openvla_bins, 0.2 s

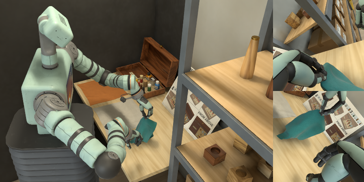R -16 257 1477, -1 81 59, 79 -36 50, 26, tips 13 20 104, 18 59 105, 3 59 105. L 47 132 1586, -1 81 59, -91 -25 33, 0, tips 15 -39 103, 21 -43 104, 5 -41 105. Base. Camera 1218, 0 -81 -59

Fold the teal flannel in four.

128 128 128 128 128 128 82 128 128 128 128 128 128 128 128 128 142 137 142 127 123 124 0 128 128 128 128 128 128 128 128 128 128 128 128
